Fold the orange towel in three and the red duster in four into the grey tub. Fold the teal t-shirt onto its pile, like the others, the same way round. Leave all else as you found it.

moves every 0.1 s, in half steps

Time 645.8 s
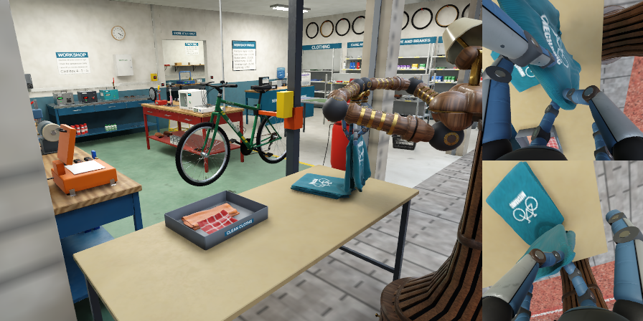C517 R675611731500600500592500460003t500492678i615500677m499514677r385500677e772547771 L651610690500600500598500479003t500513678i615500677m502490680r385500677e600555601

R475516512e479512502 L472516511500498500500
R475514512500502500500e476510501 L475514512
R475514512499502498500e474514502 L477514511499500498500
R475514512e474516502 L477514511
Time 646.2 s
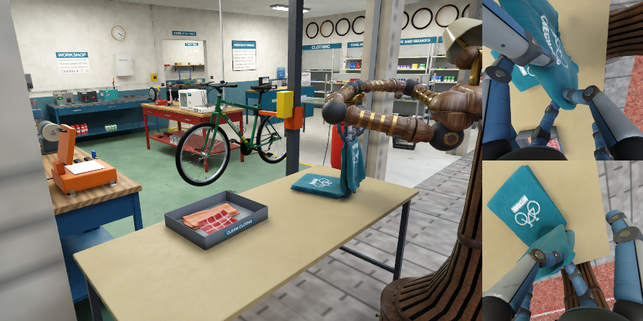C517 R670614735501600499591499459003t500492678i615500677m499514677r385500677e767549772 L645614694501600498598498480003t500513678i615500677m502490680r385500677e600558601

R475514512499502498500e476514501 L475514512501500497500
R478512511e475510499 L478512513
R482510509 L480510510500498500500
R486506507500500500500 L486508507
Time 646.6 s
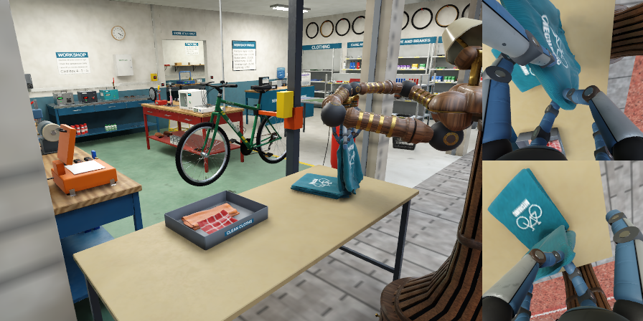C517 R665617738503600499591497459003t500492677i615500677m499514677r385500677e763551771 L640617697502600498598497481003t500513678i615500677m502490680r385500677e600561602

R491504504 L491506504500500500500
R494500501 L496502500
hold
hold
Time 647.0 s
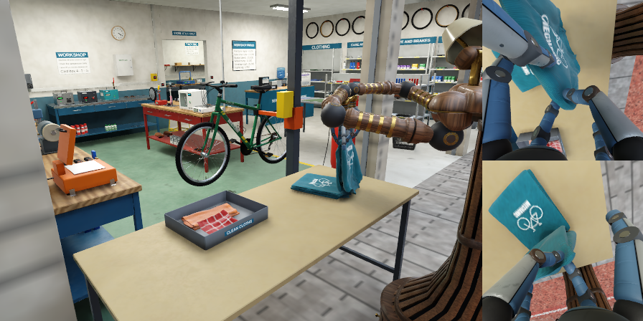C517 R664618739503600499591497459003t500492677i615500677m499514677r385500677e761552771 L639618697503600498598497481003t500513678i615500677m502490680r385500677e599562602

R503498496
hold
hold
hold
R500498496
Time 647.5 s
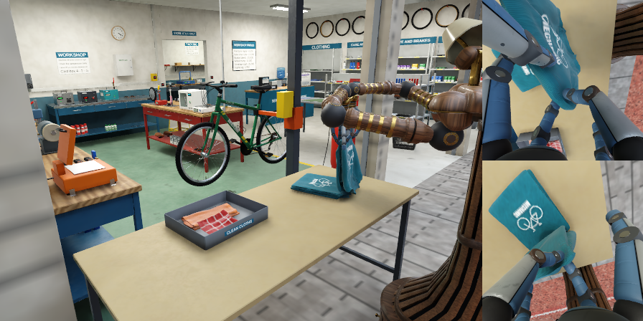C517 R664618739502600499591497459003t500492677i615500677m499514677r385500677e761552772 L639618697503600498598497481003t500513678i615500677m502490680r385500677e599562602

hold
hold
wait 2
R499498498
R494504501499500498500 L494504501499500498500
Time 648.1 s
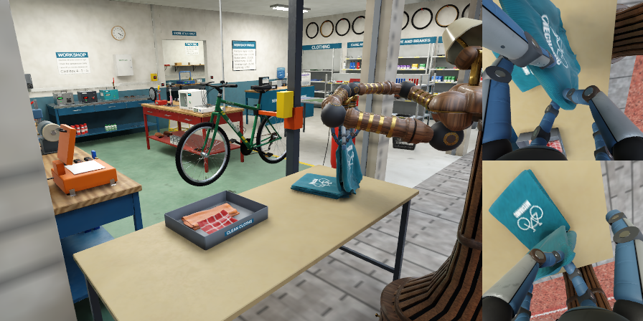C517 R663618738503600499591497459003t500492677i615500677m499514677r385500677e761552771 L639618697503600498598497481003t500513678i615500677m502490680r385500677e599562602

R489512505 L487512506
R480522510499502498500 L478522511499498498500e501514511
R475526512499502498500 L475526512499498498500e501514511
R473528513499502498500 L473528513499500498500e500518509
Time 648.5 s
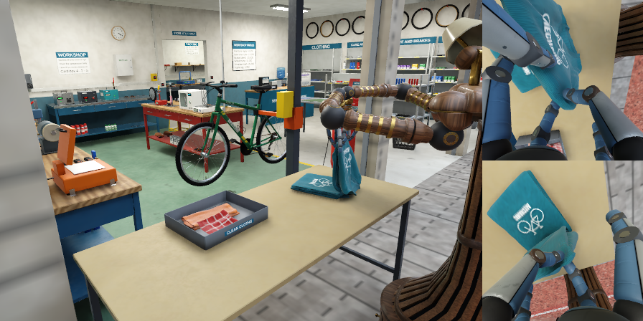C517 R659623741505600497590495458003t500492677i615500677m499514677r385500677e757555771 L634623700505600497598495481003t500513678i615500677m502490680r385500677e599565604

R474528515499502498500 L473528513499498498500
R474528515499502498500 L473526513499498498500
R475528512499502498500e469520495 L473528513
R475528512499500498500e468516494 L473528513499500498500
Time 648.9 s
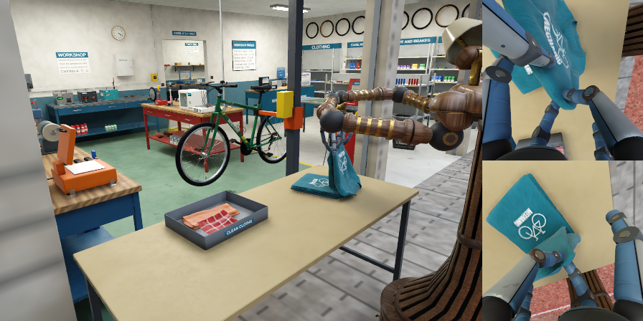C517 R653630745507600496590492457003t500492677i615500677m499514677r385500677e751559771 L628630704506600496598493482003t500513678i615500677m502490680r385500677e599569605

R475528512499500498500 L475528512
R474528515 L475528512499498498500
R474530515500502500500 L474528515
R476528514500502500500 L474528515
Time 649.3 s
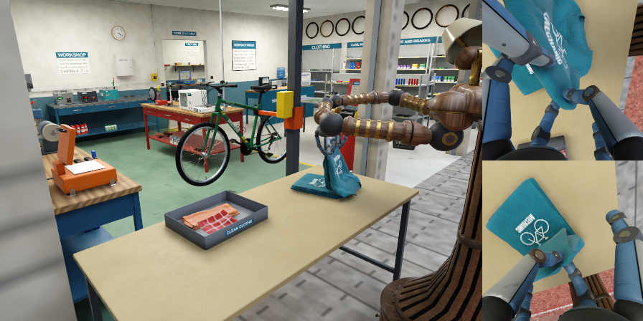C517 R647637749508600495589490456003t500492677i615500677m499514677r385500677e745564770 L622636708508600494598491483003t500513678i615500677m502491680r385500677e600573608

R475528512500502500500 L475530512e503512512
R475528512 L475528512
R476528514 L475528512500498500500
R476528514500502500500e468518489 L476528514
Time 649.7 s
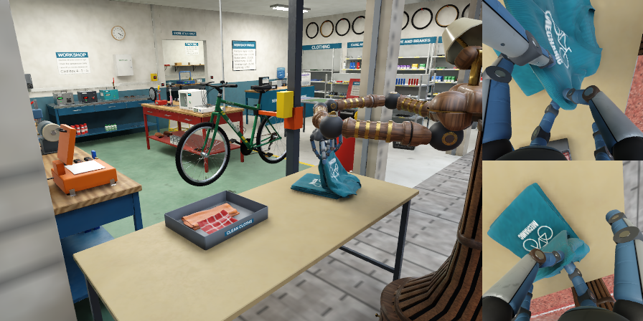C517 R641644752508599494589490455003t500492677i615500677m499514677r385500677e740569769 L616643711509599494598491484003t500513678i615500677m502491680r385500677e601576611

R476528514 L476528514
R475528512 L475530512
R475530512 L475530512
R477526511 L478526513500500500500
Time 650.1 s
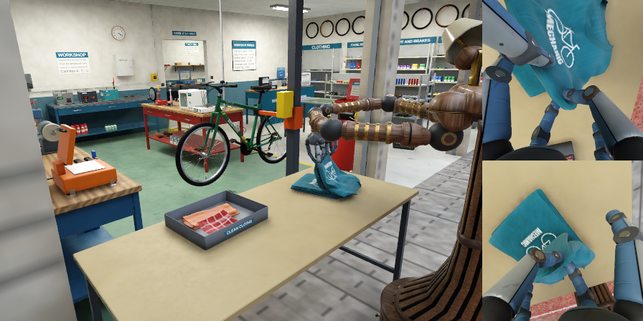C517 R635651756509599494589489455003t500492677i615500677m499514677r385500677e734573767 L610650715509599494598490484003t500513678i615500677m502491680r385500677e602580614

R480522510502502499500 L481522511
R487516509 L486518507
R490512503 L491512504
R496506500 L496504502
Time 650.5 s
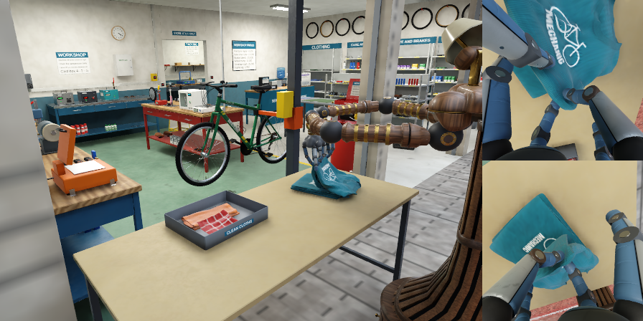C517 R632655758509599494588489454003t500492677i615500677m499514677r385500677e730576765 L607654717509599494598490484003t500513678i615500677m502491680r385500677e603583616

hold
hold
hold
hold
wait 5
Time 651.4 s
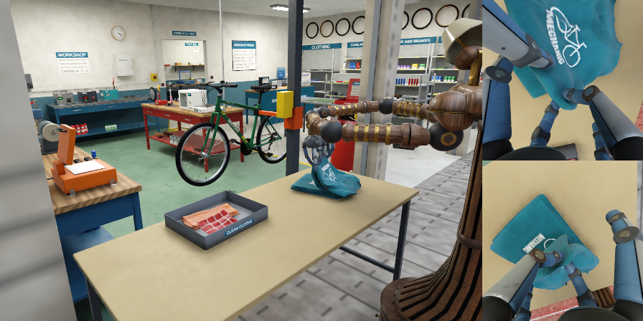C517 R632655758509599494588489454003t500492677i615500677m499514677r385500677e730576765 L607654717509599494598490484003t500513678i615500677m502491680r385500677e603583616

R495498503e485502492 L494498501500498500500
R487500509e476502487 L486500507
R479502512500502500500e470508484 L478504511
R476506514e466510481 L475508512502500499500
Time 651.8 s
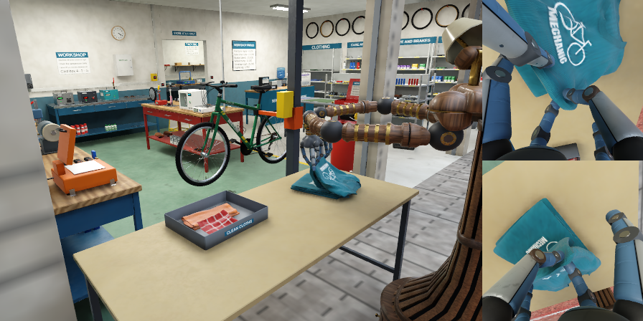C517 R628656760509599494588489453003t500492677i615500677m499514677r385500677e727576763 L603655719509599494598490485003t500513678i615500677m502491680r385500677e604583618

R476506514 L475508512502498499500
R475506512 L478508513e513504527
R479510512501502502500 L479510512e514504529
R481512511 L480512510e513510527
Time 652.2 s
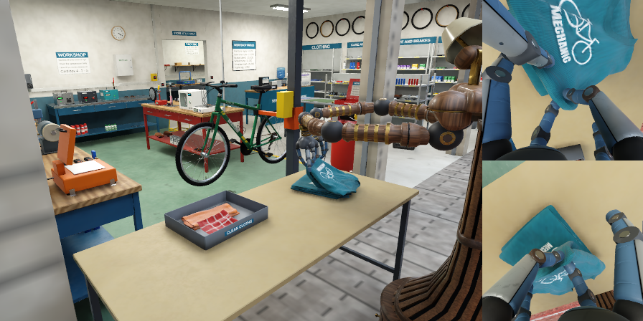C517 R623658764509599494587489452003t500492677i615500677m499514677r385500677e722577760 L597658722510599494598489486003t500513678i615500677m502491680r385500677e606584622

R483516511 L482518509e513514522
R482518509 L482520509e514514524
R484522508 L482522509e515514522
R485524510 L484524508
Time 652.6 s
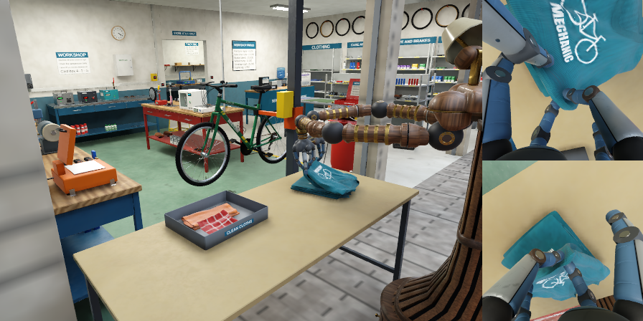C517 R619663767509599493587489452003t500492677i615500677m499514677r385500677e717580757 L593663725510599494598489486003t500513678i615500677m502491680r385500677e608586626

R484526508 L487526509501500502500
R486526507 L486526507
R487528506 L487528504
R487528506 L489528505
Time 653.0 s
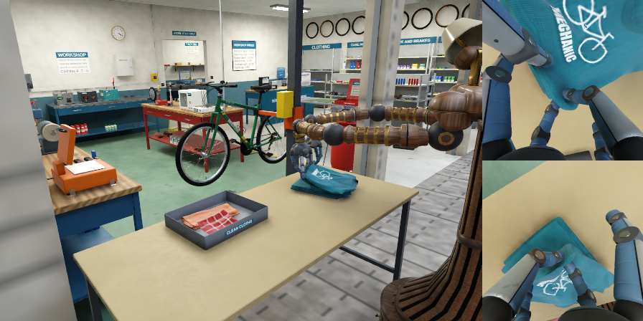C517 R615670769509599493587489452003t500492677i615500677m499514677r385500677e712585753 L590669727510599494598490486003t500513678i615500677m502491680r385500677e610590629

R489528505 L490528507
R491528504 L489528505
R491526504503500501500 L489528505
R491526504 L491526504501500502500
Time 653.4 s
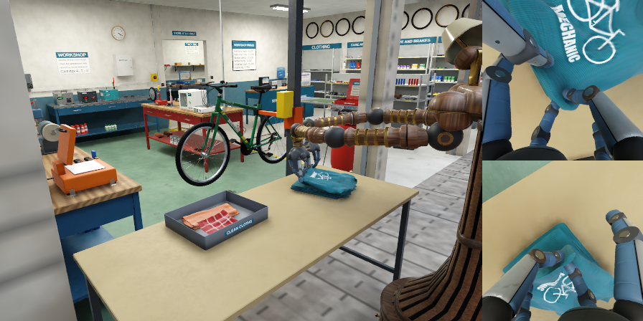C517 R612676770509599494587490452003t500492677i615500677m499514677r385500677e708590750 L587676729510599494598490486003t500513678i615500677m502491680r385500677e613594633

R492528502 L493526504502500504500
R493528504502500504500 L493528504
R495526503 L494526501e519512526
R496524502503500501500 L496522500501500502500
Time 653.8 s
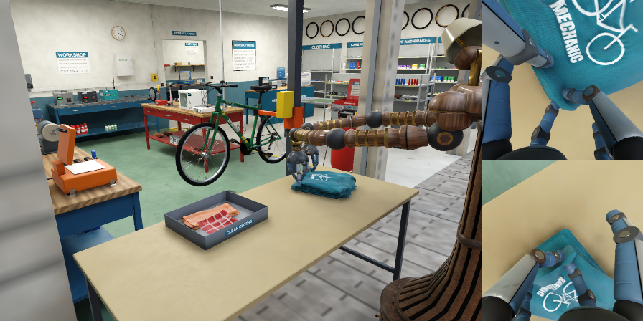C517 R610683772507600495587491452003t500492677i615500677m499514677r385500677e705594747 L585682730508600495599491486003t500513678i615500677m502491680r385500677e615597635

R497518499 L496516500
R499510498 L498512501
R499506498 L500506500
L503502496501500502500
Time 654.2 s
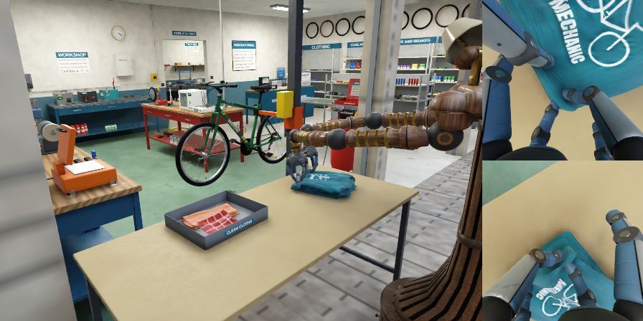C517 R610685772508600495587491452003t500492678i615500677m499514677r385500677e703595745 L585685731508600495599491486003t500513678i615500677m503490680r385500677e616598637

hold
L501502497
hold
hold
hold
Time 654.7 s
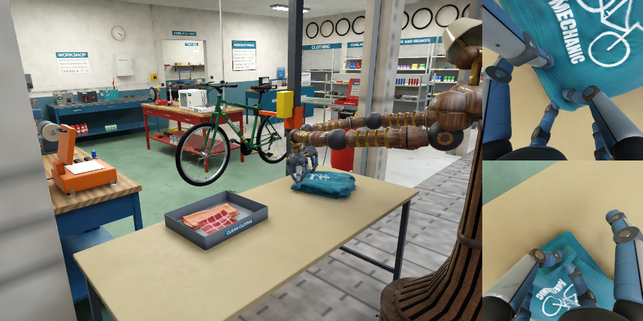C517 R609685772508600495587491452003t500492678i615500677m499514677r385500677e703596744 L585685730508600495599492486003t500513678i615500677m503490680r385500677e616598636

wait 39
Lt500494495m497522485
Lt500507501m497493501
Lt500506501
hold
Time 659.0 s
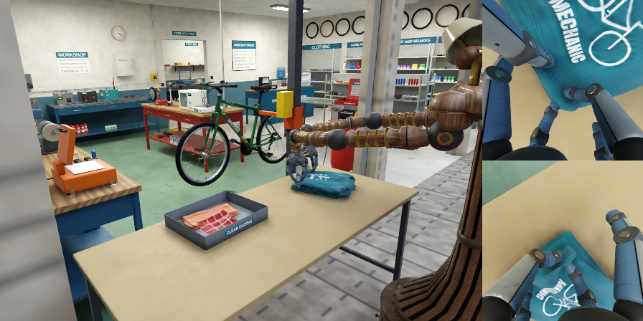C517 R609685772508600495587491452003t500492678i615500677m499514677r385500677e703596744 L584685730508600495599492486013t500518678i615500677m500486681r385500677e616598636

R504502498 Lm499493501
Lm500493501
Lm500493501
Lm500492500
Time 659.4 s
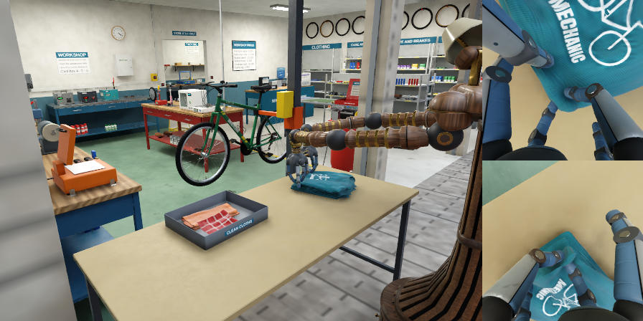C517 R609685772508600495587491452003t500492678i615500677m499514677r385500677e703596744 L584685730507600495599492486021t500518678i615500677m500478682r385500677e616598636

Lm500492500
Lm500493500
Lm500493500
Lm500493500
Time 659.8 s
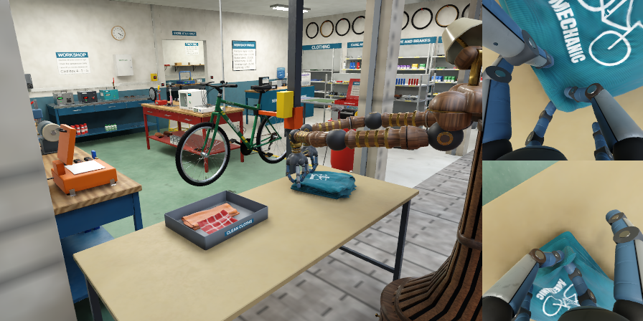C517 R609685772508600495587491452003t500492678i615500677m499514677r385500677e703596744 L584685730507600495599492486029t500518678i615500677m500470681r385500677e616598636

Lm500493500
Lm500493499
Rt500509492m501487493 Lm500493499
Rt500490500m501503502 Lm500493499
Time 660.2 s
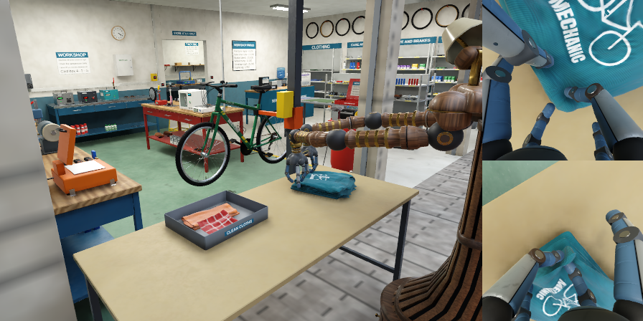C517 R609685772508600495587491452004t500490677i615500677m499514677r385500677e703596744 L584685730507600495599492486037t500518678i615500677m500462680r385500677e616598636

Lm500493499
Rt500490500 Lm500495499
Rt500489499
Rt500489499
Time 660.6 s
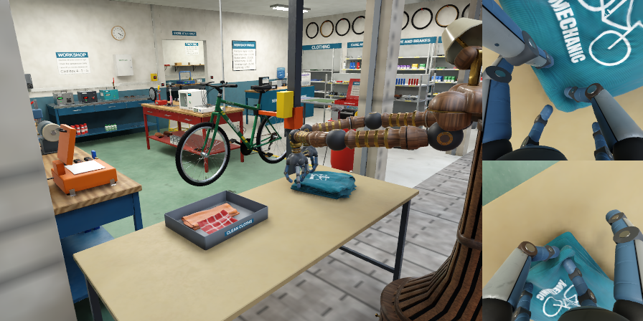C517 R609685772508600495587491452019t500476677i615500677m499515678r385500677e703596745 L584685730507600495599492486043t500518678i615500677m500456679r385500677e616598636

Rt500486500
Rt500483502
Rt500485502
hold
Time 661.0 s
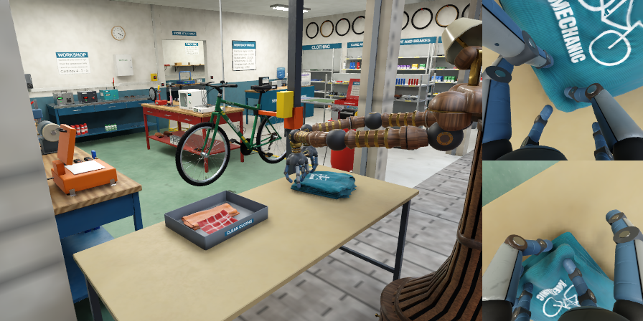C517 R609685772507600495587491452038t500457678i615500677m499515678r385500677e703596745 L584685730507600495599492486043t500518678i615500677m500456679r385500677e616598636

hold
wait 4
R503494496 L502492499
R503486496 L502484499
R502476499 L499474498
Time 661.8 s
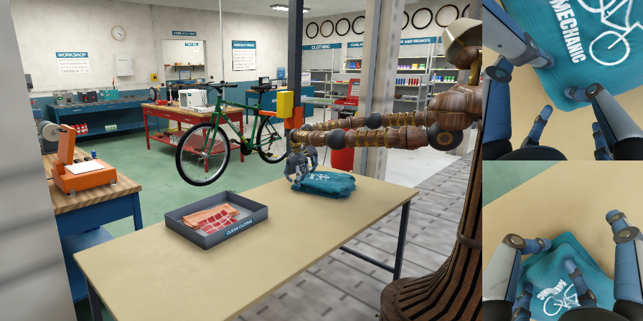C517 R609684772508600495587491452041t500455679i615500677m500516678r385500677e703595745 L584684731508600495599492486044t500519679i615500677m500456679r385500677e616597636

R500468500e484486486 L499468498
R499466498e479484484 L499466498
R499466498 L499470498
R501470497 L499472498
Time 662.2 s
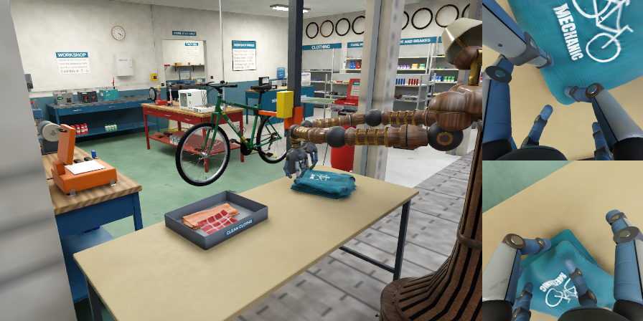C517 R608677773507600496587491452042t500455679i615500677m500517679r385500677e703591745 L584677731507600496599492486044t500519679i615500677m500456679r385500677e615594636

R502474499 L499474498
R502480499 L501478497
R503484496 L502484499
hold
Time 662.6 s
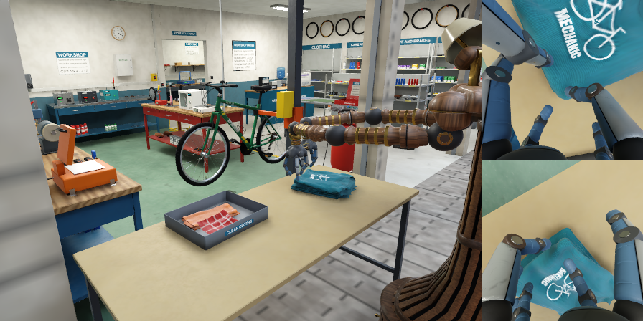C517 R608673773507600495587491452042t500455679i615500677m500517679r385500677e703589746 L583673731507600495599492486044t500519679i615500677m500456679r385500677e615592636

hold
hold
hold
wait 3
R513484500501502502500t500508500i530500480m500520500r469500481 L502484486503504501500t500518500i530500480m500507500r470500481
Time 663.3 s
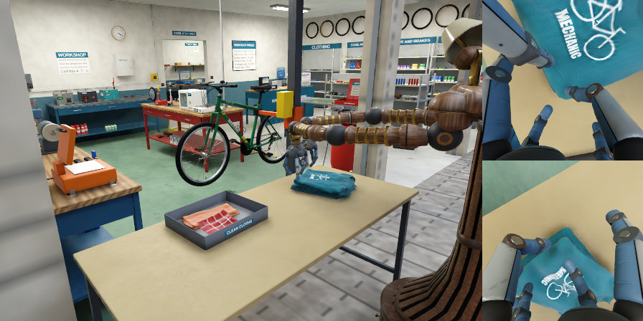C517 R608673773507600495587491452042t500455679i615500677m500517679r385500677e703589746 L583673731507600495599492486044t500519679i615500677m500456679r385500677e615592636

R525470501502506504500t500502500m500525500r475500486 L505470473504508503500t500522500m500502500e477484467
R535456503504510507500t500495500i525500483m500528500r479500486 L506454462504510505500t500523500i522500486m500495500r479500486e467474451
R541452502504510509500t500487500m500523500r491500492 L507448454505514506500t500520500i509500493m500487500r491500493e465476442
R544454503504512507500t500484500m500521500r494500495 L505450451505516506500t500519500m500483500e467480443
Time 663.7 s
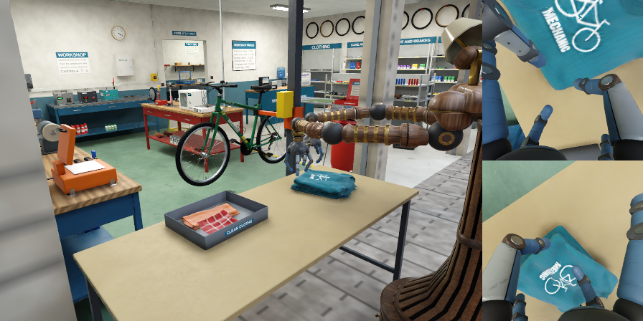C517 R615665774503600498585497447073t500453679i646500658m500545679r358500661e716583757 L584664724503600498597497477073t500546679i644500659m500453679r357500660e606587623

R539458503503514505500t500483500m500519500 L507456450504518505500t500519500m500482500e473482444
R538464501502516504500t500482500m500519500 L505464446502522504500t500518500m500481500e477486449
R538466499500518500500t500482500m500519500 L504468445500526500500t500518500m500481500
R539468498499518498500t500482500m500519500 L504470445499528498500t500518500i499500501m500481500
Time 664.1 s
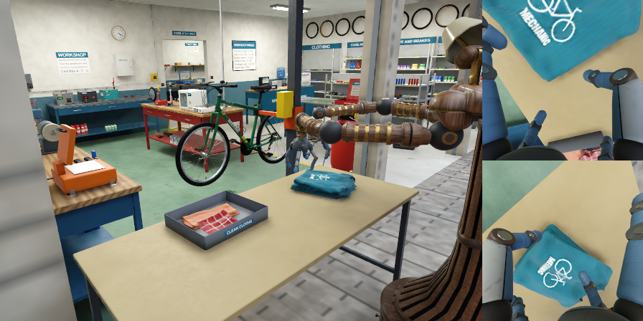C517 R623657774499600500578501437118t500430679i646500657m500568679r352503656e728577764 L585656713500600501592501462119t500570679i648497655m500431680r354500657e600582609

R539468503499522498500t500483500m500519500e523480511 L505470442499530498500t500518499i498503502m500481499e483488457
R538468504498526501500t500483500m500518500r502496502 L509472437499534498500t500517499i497504503m500482499e485486452
R538470495497524499500t500484500m500518500r500498500 L508474438500532500500t500519500i498502502m500482499e487488451
R539472494499522498500t500482500m500518500 L507474441500530500500t500517500i499501501m500482499e490488456
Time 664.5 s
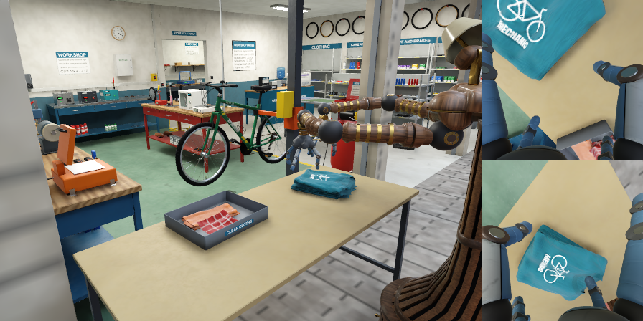C517 R631650774499600500567501426163t500408679i646500657m500591679r354501658e737571768 L586650701500600501581501442165t500593679i647499657m500408679r354500657e596578595

R538476495499520498500t500482500m500518500 L508478443497530499500t500514501m500482500
R536476496499520498500t500489500m500513499 L509478446497530499500
R535478494498520501500t500495500 L512480447499528498500t500506500
R534482492498520501500t500498500 L516482450499528498500t500505499
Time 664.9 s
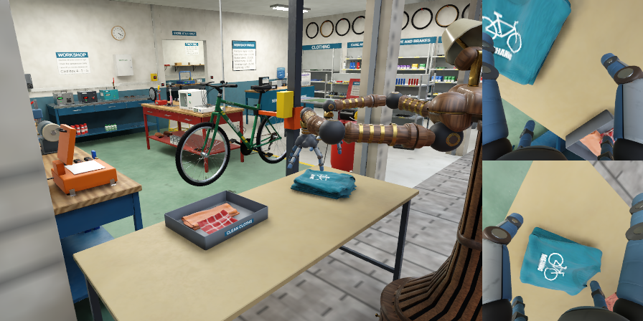C517 R639646773499600500554500416196t500391679i646500657m500609679r354500658e745568770 L588645689500600501566501425195t500608679i646500657m500390679r354500657e594577583

R534480492499518498500e518484505 L517484454499528498500t500502499
R530482489499516498500 L520486459500528500500
R530484492500516500500 L522488463500528500500
R529486490500514500500 L523488464497528499500
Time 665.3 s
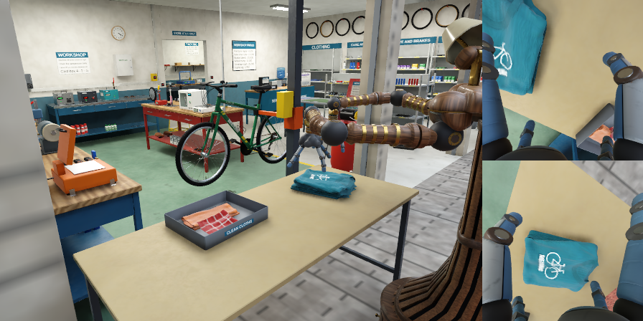C517 R646642771499600500542500409196t500390679i646500657m500610679r354500658e751564772 L592643679500600501548501412195t500610678i646501657m500390679r354500657e593576574

R529484490499512498500 L524486466497528499500e500492478
R529484490499510498500 L524488468500528500500e500494478
R529484490500510500500 L526490467500528500500e500500478
R529486490500512500500 L525490465499528498500e501498479
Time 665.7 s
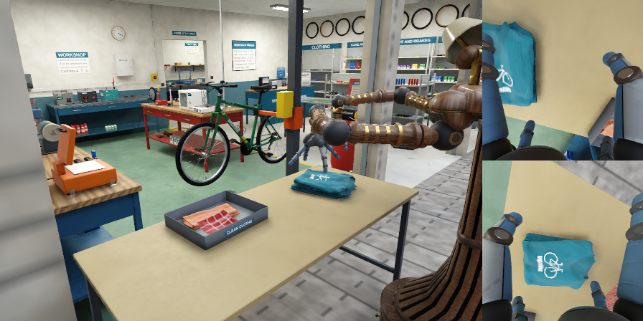C517 R652639770500600500534500406196t500390679i646500657m500610679r354500658e757561773 L597640672500600501527501404195t500610678i646501657m500390679r354500657e594574567

R527488491500512500500 L524490468499528498500
R526488489499510498500 L523490469500528500500
R525488488497510499500 L523490471500528500500
R524488490500512500500 L523492469499528498500
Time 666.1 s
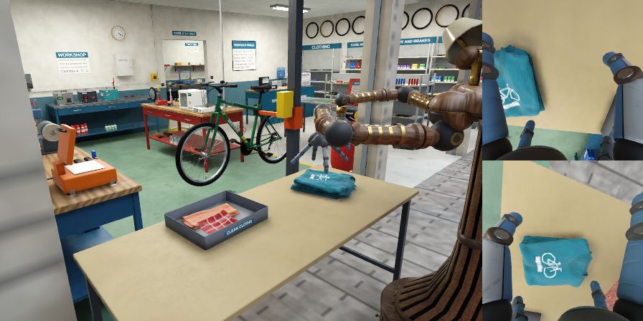C517 R657637767500600500526500403196t500390679i646500657m500610679r354500658e762560774 L602638665500600501505501400195t500610678i646501657m500390679r354500657e594574561

R523488489500512500500e513488500 L525492470499528498500
R523490489500512500500e511488499 L525494470500528500500
R522492487500510500500e509494500 L523494471498528501500
R521494488500510500500e509496500 L521496474498526501500
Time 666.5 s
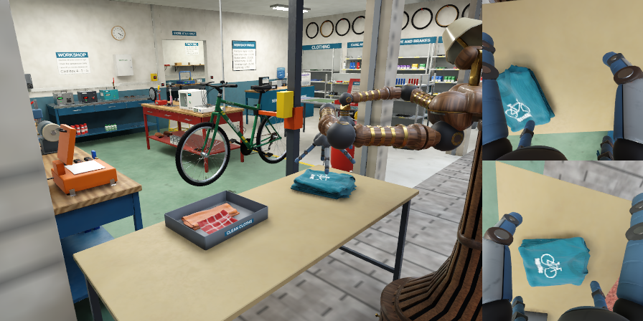C517 R662635765500600500517501401196t500390679i646500657m500610679r354500658e767557774 L607637659500600500483500402195t500610678i646501657m500390679r354500657e595574555

R517494489499510498500 L519496480500522500500
R513496491497506499500 L516498483499518498500
R510496493498504501500 L512498488499512498500
L505498493500506500500
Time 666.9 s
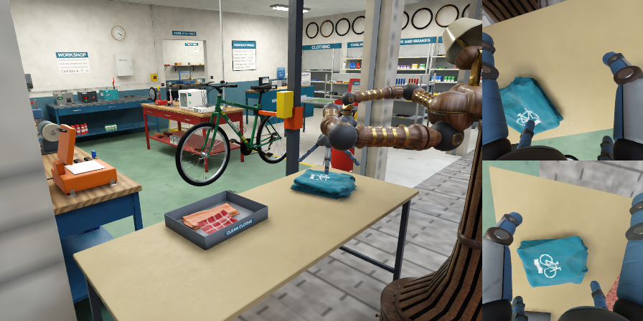C517 R665634763500600500511500401196t500390679i646500657m500610679r354500658e770556774 L610637655500600500469500405195t500610678i646501657m500390679r354500657e595575552

L503498496
hold
hold
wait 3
R500498500
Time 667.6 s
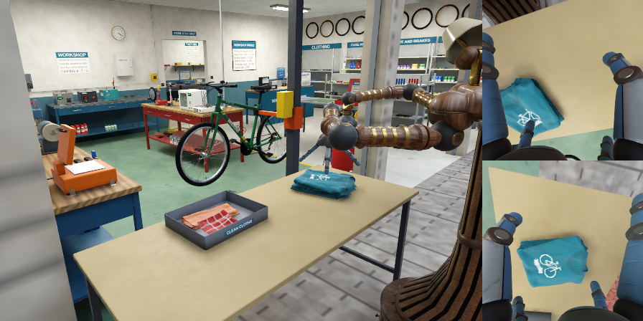C517 R665634763500600499511500401196t500390679i646500657m500610679r354500658e770556774 L610637655500600500468500405195t500610678i646501657m500390679r354500657e595575552

hold
hold
hold
hold
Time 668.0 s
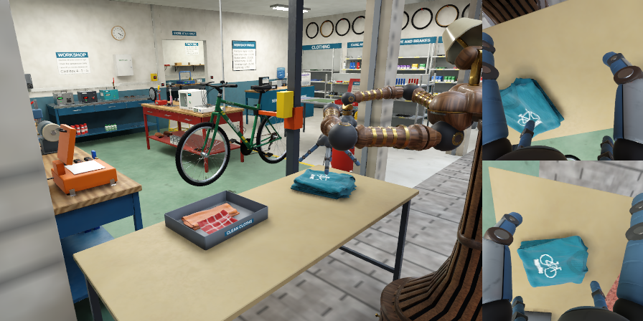C517 R665634764500600499511500401196t500390679i646500657m500610679r354500658e769556774 L610637655500600500468500405195t500610678i646501657m500390679r354500657e595575552

hold
hold
hold
hold
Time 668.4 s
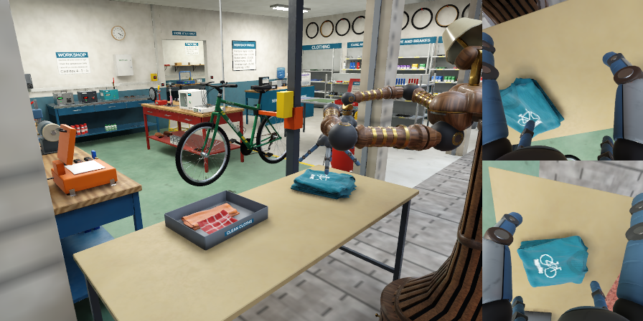C517 R665634764500600499511500401196t500390679i646500657m500610679r354500658e769556774 L610637655500600500468500405195t500610678i646501657m500390679r354500657e595575552

done
